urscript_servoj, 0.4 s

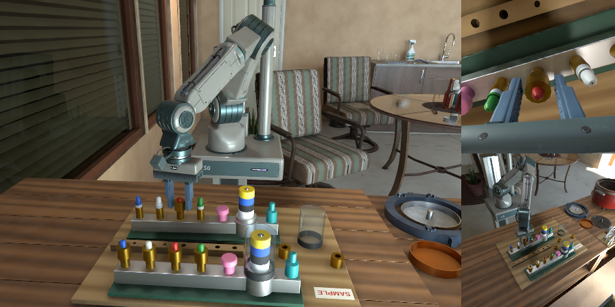R joints -27 44 -49 98 39 57 153, 583 -70 895, 0 0 -100, -18 -98 0, 36. Torso joints 477. Base. Camera 1330 114 1308, -94 -7 -34, -8 100 0
servoj([-0.4640, 0.7597, -0.8632, 1.7162, 0.6771, 0.9888, 2.6667])
rq_move(171)
set_torso([0.477])
set_base([0.000, 0.000, 0.0000])

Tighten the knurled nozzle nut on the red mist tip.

servoj([-0.3365, 0.6799, -0.6581, 1.7147, 0.5042, 0.9211, 1.9148])
set_base([0.000, 0.000, -0.0006])
